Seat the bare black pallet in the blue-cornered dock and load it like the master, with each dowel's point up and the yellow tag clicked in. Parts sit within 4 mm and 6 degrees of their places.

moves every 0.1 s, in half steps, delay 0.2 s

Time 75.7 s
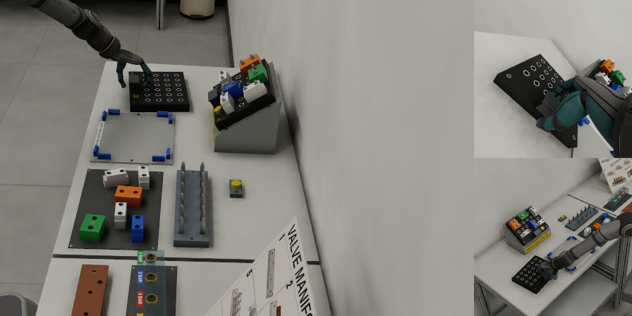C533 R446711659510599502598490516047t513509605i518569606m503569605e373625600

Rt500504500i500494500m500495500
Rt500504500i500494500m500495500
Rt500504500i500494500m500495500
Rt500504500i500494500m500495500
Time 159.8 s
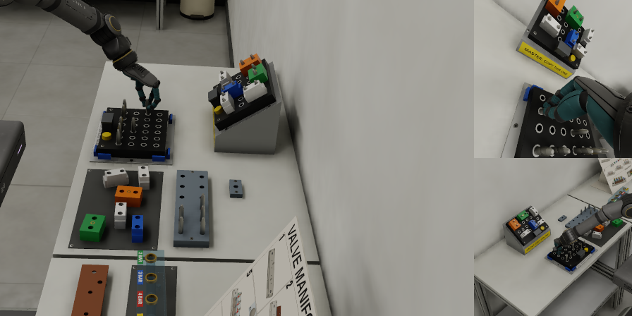C533 R460705621503600504592499462000t512531604i518540605m503547605e385617580

hold
hold
hold
Rt500503499i500501500m500498499
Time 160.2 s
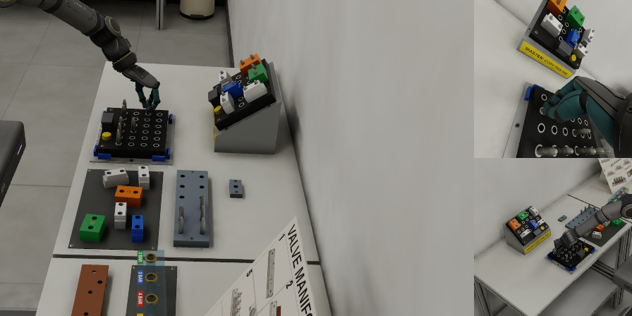C533 R460706621504600504592498462000t512532604i518540605m503547605e386618580

R501502496t500499500i500501500m500499500
Rm500501500
R500496496t500499500i500503501m500502500
R500484496t500498500i500504501m500503500
R500470496t500498500i500505501m500503500
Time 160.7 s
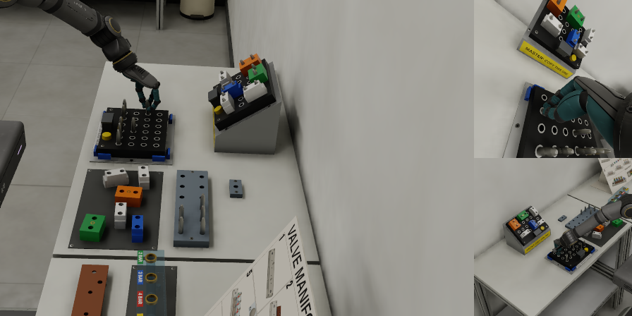C533 R460706621504600504592498462001t512530604i518539604m503547605e386618580

R500450494t500494500i501515501m500506500
R504438489t500496500i500515499m500504500
R518442471t500498500i500518497
R535456445i500507499m501500500
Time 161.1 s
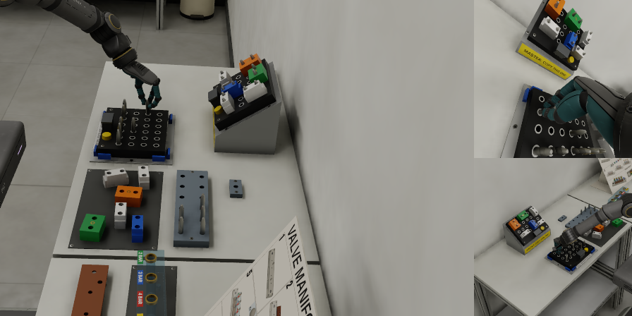C533 R460703621504600504592498462008t512527605i518543606m503551605e385617578

R557472413499500502500i500500501
R571482388
R577490372
R578496363497500501500
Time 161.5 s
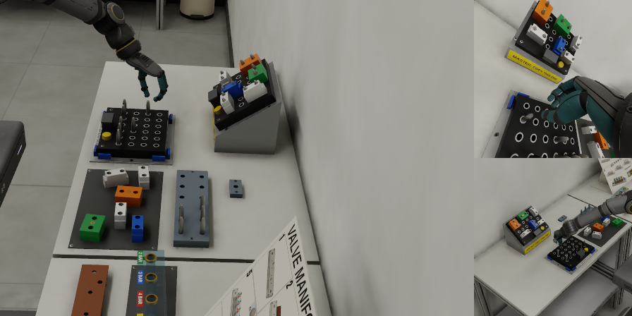C533 R464695614503600504592498462018t512525605i518557605m503554605e384614574

R575498360
R574498359497500501500
R568498357
R564500356
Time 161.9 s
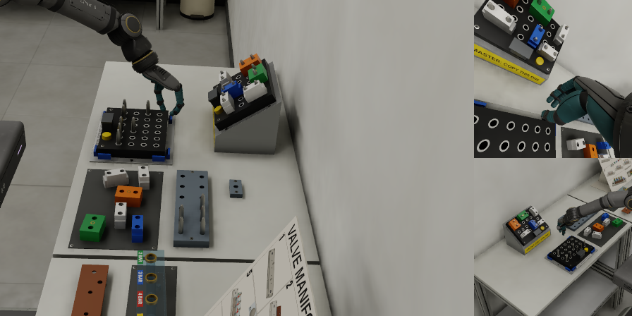C533 R476694594502600503593499462016t512525605i518554605m504554605e387614568

R559500353497500501500
R554500349
R548498349
R544500347
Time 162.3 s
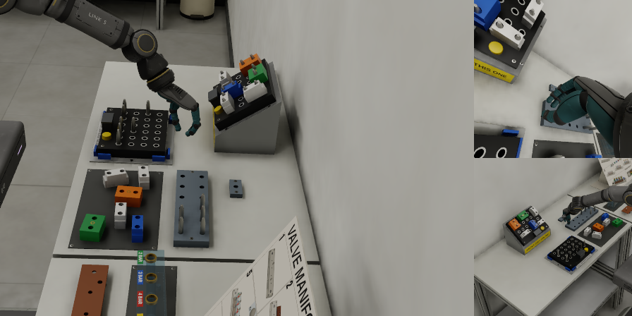C533 R487694572501600502593499462016t512525605i518554605m504554605e392615561

R540504352497500501500
R535512359
R530524372
R525540389
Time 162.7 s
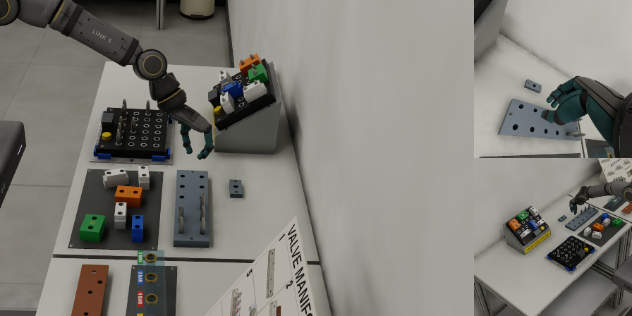C533 R495694548501600501593500462016t512525605i518554605m504554605e397617553

R517556421
R509568450
R505566476
R502556490
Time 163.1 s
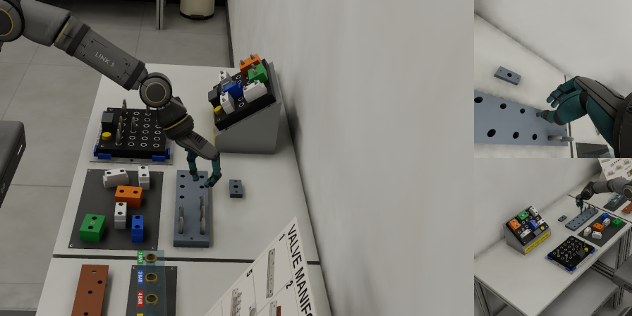C533 R499700530500600501593500462016t512525605i518554605m504554605e402621545

R501536496
hold
R500506500
hold
